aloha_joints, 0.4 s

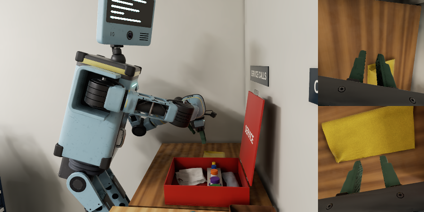R joints 89 -10 -84 68 57 -90 88, 484 122 877, 18 -2 -98, -20 -98 -2, 34. L joints 27 26 -7 124 18 -98 86, 466 319 877, 49 7 -87, 81 -40 43, 20. Torso joints 461. Base. Camera 285 -1179 1285, -2 99 -16, 100 1 -6
[0.470, 0.462, -0.114, 2.167, 0.308, -1.711, 1.494, 0.18, 1.552, -0.170, -1.465, 1.188, 0.993, -1.563, 1.537, 0.31, 0.461, 0.000, 0.000, 0.000]

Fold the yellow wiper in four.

[0.470, 0.461, -0.114, 2.167, 0.308, -1.711, 1.494, 0.18, 1.509, -0.191, -1.483, 1.063, 0.961, -1.481, 1.470, 0.31, 0.461, 0.000, 0.000, 0.000]
